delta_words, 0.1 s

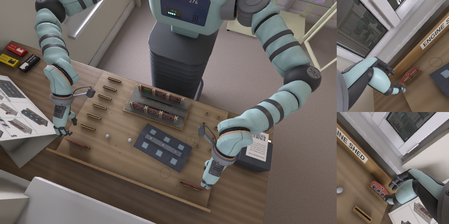R -316 621 202, -2 100 -6, -33 -7 -94, 22, tips 12 22 104, 18 57 105, 4 57 105. L 143 608 42, 0 100 0, 33 0 94, 20, tips 13 -17 104, 13 -62 106, 6 -36 62. Base. Camera 758, 4 92 40, 100 -4 0

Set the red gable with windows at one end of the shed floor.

R left 9 down 2 near 27 ccw 1 open 1t500500500i499501500m500500500 L down 1 open 1t500500500i500500500m500500499 B500500500
